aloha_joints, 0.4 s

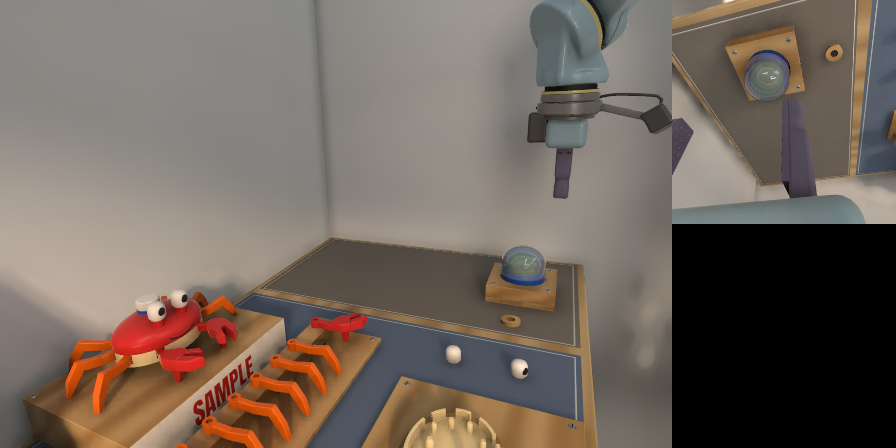R joints 26 6 -12 122 -15 62 -55, 346 -215 170, 0 0 -100, 0 100 0, 72. Torso joints 395. Camera 347 394 303, 45 -84 -29, -89 -46 -6
[0.449, 0.099, -0.209, 2.124, -0.269, 1.082, -0.960, 1.00, 0.395]

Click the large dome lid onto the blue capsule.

done
